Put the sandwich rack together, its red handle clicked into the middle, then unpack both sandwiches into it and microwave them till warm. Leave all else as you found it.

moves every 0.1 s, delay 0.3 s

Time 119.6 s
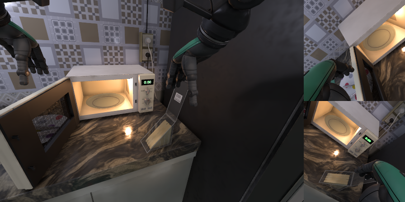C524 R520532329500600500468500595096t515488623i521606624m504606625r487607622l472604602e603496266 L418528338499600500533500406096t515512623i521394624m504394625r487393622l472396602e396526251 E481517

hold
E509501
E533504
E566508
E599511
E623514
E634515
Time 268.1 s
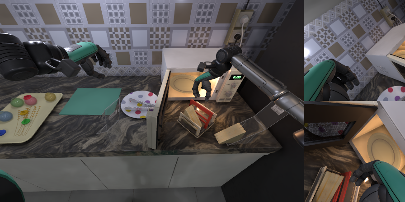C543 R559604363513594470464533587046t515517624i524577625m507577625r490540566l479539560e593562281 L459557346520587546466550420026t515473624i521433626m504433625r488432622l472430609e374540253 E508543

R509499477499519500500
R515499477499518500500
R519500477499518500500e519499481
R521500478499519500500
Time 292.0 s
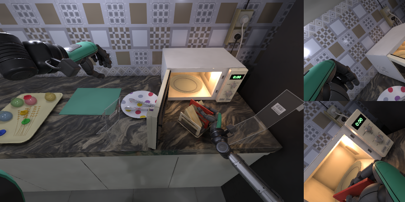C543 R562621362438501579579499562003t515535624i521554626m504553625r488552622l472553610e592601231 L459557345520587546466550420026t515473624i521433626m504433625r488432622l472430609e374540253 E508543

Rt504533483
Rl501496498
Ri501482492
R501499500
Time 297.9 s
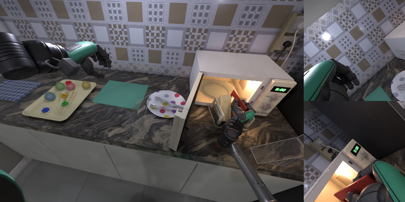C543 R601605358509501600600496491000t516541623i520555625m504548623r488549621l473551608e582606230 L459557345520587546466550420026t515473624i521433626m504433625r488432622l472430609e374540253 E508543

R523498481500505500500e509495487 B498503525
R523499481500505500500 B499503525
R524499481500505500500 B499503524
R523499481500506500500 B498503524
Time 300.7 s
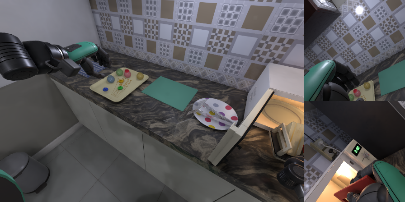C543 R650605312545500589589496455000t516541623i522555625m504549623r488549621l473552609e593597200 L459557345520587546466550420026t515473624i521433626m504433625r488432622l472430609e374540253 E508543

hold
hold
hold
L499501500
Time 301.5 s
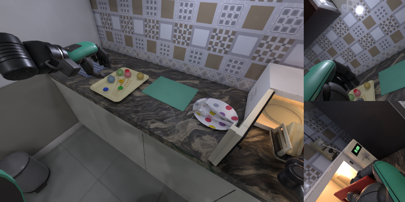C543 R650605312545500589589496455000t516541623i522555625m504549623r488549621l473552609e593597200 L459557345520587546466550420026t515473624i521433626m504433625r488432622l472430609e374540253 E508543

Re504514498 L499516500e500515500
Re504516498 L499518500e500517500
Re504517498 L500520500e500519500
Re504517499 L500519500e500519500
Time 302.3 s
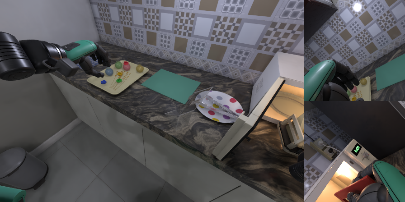C544 R650591310545500589589496455000t515541623i520555625m504549623r488549621l472551609e595594196 L459557344520587546466550420026t515473624i521433626m504433625r488432622l472430609e374537250 E508543

Rt499528486i500477489l501497499e503510500 L499513500e500510500
R499499500e502507500 L500508499e500506499
Re501505500 L500505499
L499503499
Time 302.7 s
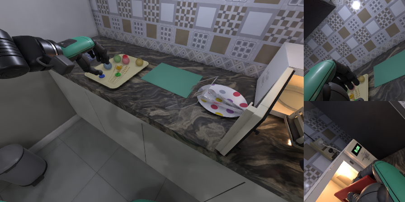C545 R649582308545500589589496455000t515541623i520555625m504549623r488549621l472551609e597591194 L459556341520587546466550420026t515473624i521433626m504433625r488432622l472430609e373535248 E508543

hold
hold
hold
hold
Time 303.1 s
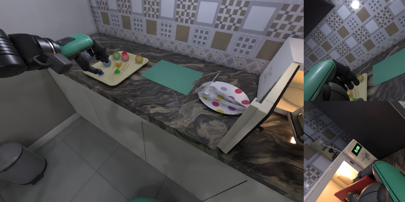C545 R649579307545500589589496455000t515541623i520555625m504549623r488549621l472551609e597590193 L459555340520587546466550420026t515473624i521433626m504433625r488432622l472430609e373534247 E508543

E498499
E482492
E453479
E418464
E389451
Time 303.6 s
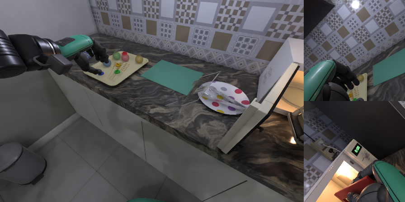C545 R649579307545500589589496455000t515541623i520555625m504549623r488549621l472551609e597591194 L458555340519587546466550420026t515473624i521433626m504433625r488432622l472430609e373534247 E508543

E372443
E372443
E389451
E420465
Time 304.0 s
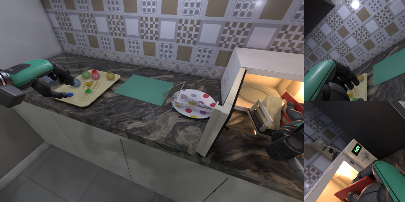C538 R621581345518500598598496482000t515541623i520555625m504549623r488549621l472551609e603593221 L429558323506587550489550414026t515473624i521433626m504433625r488432622l472430609e373537210 E492536

hold
hold
hold
hold
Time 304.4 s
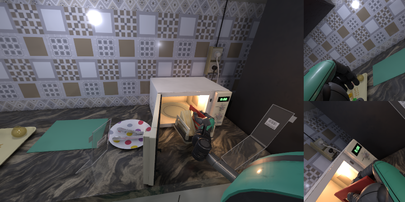C525 R551587387469500595595496531000t515541623i520555625m504549623r488549621l472551609e594598270 L392563277481587546532550419026t515473624i521433626m504433625r488432622l472430609e398542150 E464523

hold
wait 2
R498497505501496500500
R495495510502492499500
R494494512503491499500
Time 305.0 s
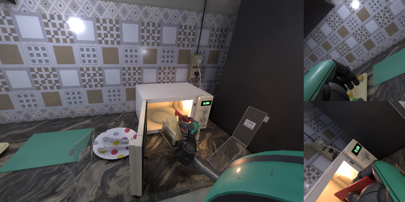C523 R540587390463500593593496537000t515541623i520555625m504549623r488549621l472551609e591599277 L389564269478587545537550422026t515473624i521433626m504433625r488432622l472430609e403542143 E460521

R493494513503492499500
R493495517502494499500
R493496521501496499500
R493497524501498500500
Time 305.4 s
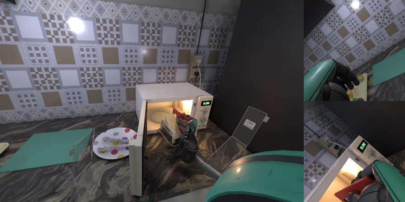C523 R538586394454498589589494545000t515541623i520555625m504549623r488549621l472550609e593597278 L389564269478587545537550422026t515473624i521433626m504433625r488432622l472430609e403542143 E460521

R493498526
R493499527
R493499527t498528485i499477488m500501500l501499500
R493498527
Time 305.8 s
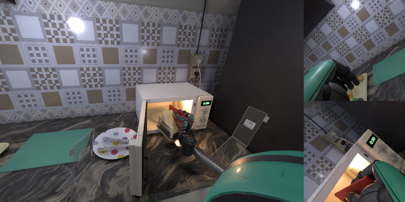C523 R535585403448497586586492551000t515541623i520555625m504549623r488549621l472550609e591596286 L389564269478587545537550422026t515473624i521433626m504433625r488432622l472430609e403542143 E460521

R493499527
R493501527i497479489l501497499
R493502527
R493503527e483497521
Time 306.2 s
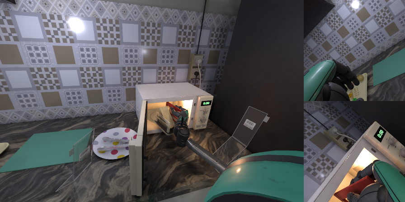C523 R531585415448496586585492551000t515540623i522554625m504549623r488549621l472552609e585596295 L389564269478587545537550422026t515473624i521433626m504433625r488432622l472430609e403542143 E460521

R493503527
R493501527
R492499526
R492499526
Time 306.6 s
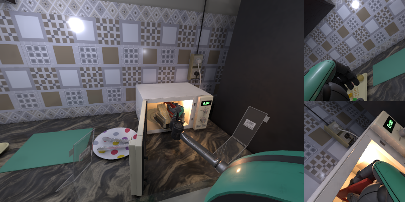C523 R528586427448496585585492551000t515540623i523554625m504549623r488549621l472552610e577596304 L389564269478587545537550422026t515473624i521433626m504433625r488432622l472430609e403542143 E460521

R493499527
R493499526
R493500525
R493500521
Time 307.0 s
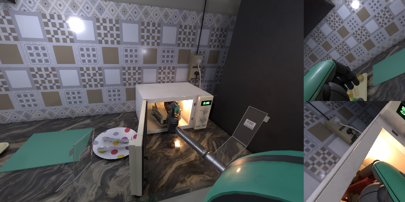C523 R524587439448496585585491551000t515540623i523554625m504549623r488549621l472552610e567594312 L389564269478587545537550422026t515473624i521433626m504433625r488432622l472430609e403542143 E460521

R495499517t499529485m500502501l502496498
R496501513
R497503509
R498506504
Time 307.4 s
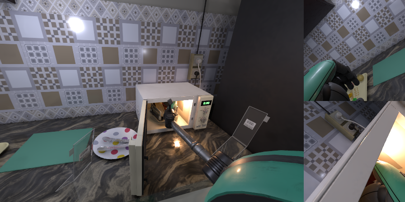C523 R521587450448497585585491552000t515540623i523554625m504549623r488549621l472552610e557591319 L389564269478587545537550422026t515473624i521433626m504433625r488432622l472430609e403542143 E460521

R499507501
R500504499
hold
hold
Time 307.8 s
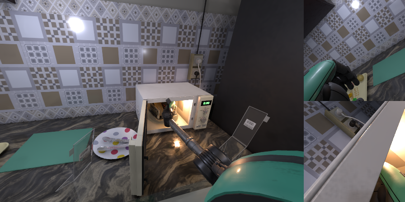C523 R520589455448497585585491552000t515540623i523554625m504549623r488549621l472551609e551588323 L389564269478587545537550422026t515473624i521433626m504433625r488432622l472430609e403542143 E460521

hold
Rt498521491i497485493m500501501l500498499
Rt499506498i499495498m500501500l500499500
Rt500499500i501500500r500501500l500501500
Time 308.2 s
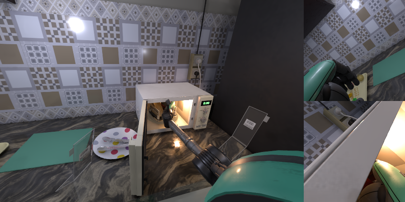C523 R520590455448497585585491552000t515540623i523554625m504549623r488549621l473551609e550588323 L389564269478587545537550422026t515473624i521433626m504433625r488432622l472430609e403542143 E460521

R500499499t500499500i501501500m500502500r500502500l500501500
Rt500498500i501501500m500503501r500503500l500502500
Ri500502499m500504500r500503500l500502500
Rt500494500i500506500m500509501r500508500l499508500
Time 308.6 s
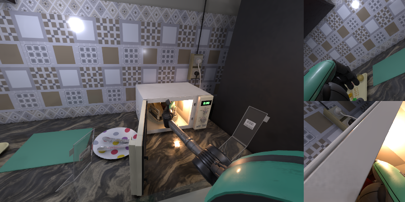C523 R520591455448497585585491552000t516538624i522556625m504549623r488550621l473551609e550588323 L389564269478587545537550422026t515473624i521433626m504433625r488432622l472430609e403542143 E460521

Rt499489500i500513500m500513501r500516500l499515500
Rt499490500i500514499m500520502l499512500
Ri498509499m500518501r500509500l500509500
Rt500497500i498501500m501515501l500505500
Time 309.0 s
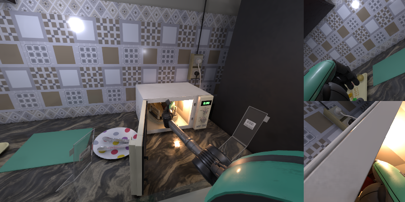C523 R520591455448497585585491552009t516534624i523562625m504555623r488556621l473557609e550588323 L389564269478587545537550422026t515473624i521433626m504433625r488432622l472430609e403542143 E460521

Ri499497501m500505501
Ri500496501m500496501
Rm500493501
hold
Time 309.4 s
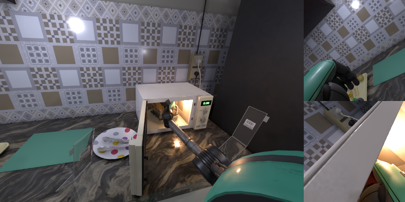C523 R520590455448497585585491552033t515526624i521572625m504575624r488568621l472570609e550588323 L389564269478587545537550422026t515473624i521433626m504433625r488432622l472430609e403542143 E460521

Ri500497500
hold
Ri500497499
hold
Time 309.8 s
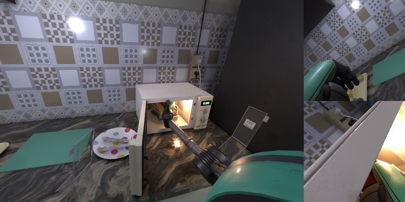C523 R520590455448497585585491551029t515525624i521569626m504569626r488568621l472570609e550588323 L389564269478587545537550422026t515473624i521433626m504433625r488432622l472430609e403542143 E460521

R499500500
hold
R499500500
hold
R499500500
Ri499497500
R501502500
R503504500
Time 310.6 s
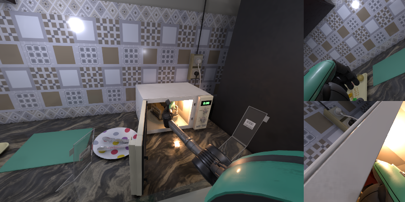C523 R520590455448497585585491552029t515525624i521569625m504569625r488568621l472570609e550588323 L389564269478587545537550422026t515473624i521433626m504433625r488432622l472430609e403542143 E460521

R507503497
R510501493i500498499
R511499489i500500499
R510497486i500502500
R507497489
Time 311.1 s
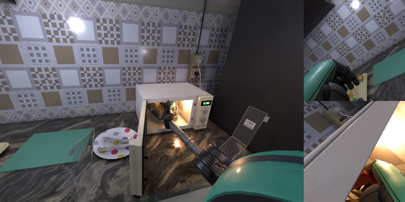C523 R521592454448497585585491552028t515525624i520567625m504569625r488568621l472570609e551588322 L389564269478587545537550422026t515473624i521433626m504433625r488432622l472430609e403542143 E460521

hold
R500500499
hold
R500500500
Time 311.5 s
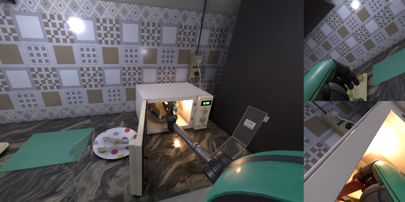C523 R525591450448497585585491551028t515525624i520567625m504569625r488568621l472570609e558592318 L389564269478587545537550422026t515473624i521433626m504433625r488432622l472430609e403542144 E460521

hold
hold
R502499500
hold
hold
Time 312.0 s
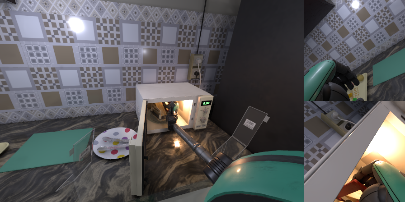C523 R525591449448497585585491551028t515525624i520568625m504569625r488568621l472570609e559592318 L389564269478587545537550422026t515473624i521433626m504433625r488432622l472430609e403542143 E460521

R501500499
R505500491e513501494
R510499481
R513498473
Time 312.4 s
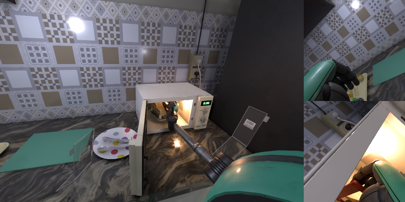C523 R526591449448497585585491552028t515525624i520568625m504569625r488568621l472570609e559592318 L389564269478587545537550422026t515473624i521433626m504433625r488432622l472430609e403542143 E460521

R515497468
R515497464
R513498460
R512499457
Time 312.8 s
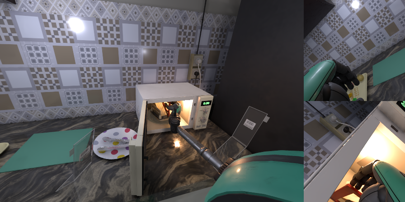C523 R530591442448497586585491551028t515525624i520568625m504569625r488568621l472570609e568593313 L389564269478587545537550422026t515473624i521433626m504433625r488432622l472430609e403542143 E460521

R512498455
R512495455502500501500e527499466
R511489457504501503500t500501501i501498501m500497500r500498500l500497500e521500467
R509477467509502506500t500507501i501492501m500491500r500493500l500492500e510505474
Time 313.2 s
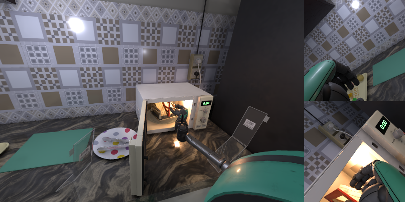C523 R536591425448497586585492551028t515525624i520568625m504569625r488568621l472570609e583594301 L389564269478587545537550422026t515473624i521433626m504433625r488432622l472430609e403542143 E460521

R506466478513502509500t500511500i500489500m500488500r500489500l500489500
R502460490514502511500t500506498i500496498m500498499r500492500l500493500
R500457498514503512500t502517495i499490497m500495498r500495500l500496500
R499457501515504512500t500503500i500498500m500498500
